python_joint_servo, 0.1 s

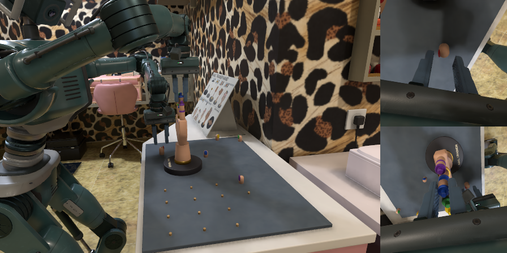R joints 111 22 -94 93 -70 93 -20, 442 -51 251, 0 0 -100, -100 -1 0, 16. L joints 94 32 -106 116 87 -76 0, 376 89 66, 0 0 -100, -99 -10 0, 32. Torso joints 377. Base. Camera 355 -815 386, 14 95 -29, 99 -16 -3
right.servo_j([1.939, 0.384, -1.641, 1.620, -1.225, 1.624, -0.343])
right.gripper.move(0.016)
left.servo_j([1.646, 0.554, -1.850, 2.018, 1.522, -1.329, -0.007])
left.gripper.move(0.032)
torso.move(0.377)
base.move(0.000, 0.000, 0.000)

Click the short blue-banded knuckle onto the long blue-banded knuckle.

right.servo_j([1.928, 0.387, -1.647, 1.629, -1.236, 1.612, -0.340])
right.gripper.move(0.000)
